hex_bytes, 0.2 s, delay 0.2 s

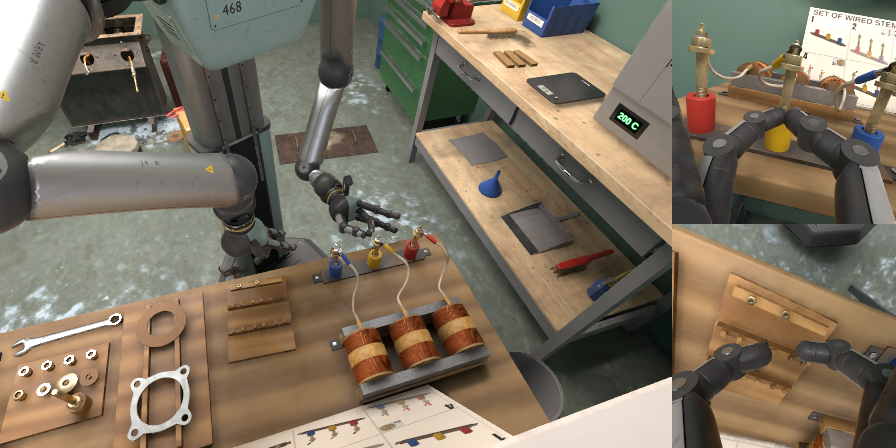R -171 677 437, -1 100 -1, 74 1 68, 17, tips 0 -18 129, 23 103 129, 0 17 131, -23 99 132. L 90 698 556, 43 -19 -88, -90 -10 -42, 0, tips 0 9 143, 23 -91 139, 0 -5 147, -23 -90 138. Base. Camera 762, 2 77 64, 100 -3 0

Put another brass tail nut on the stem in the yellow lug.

7FF802808800800800DBE800800800800800800800800800800800800800800800800800800FF6800800800800800800800800800800800800800800800
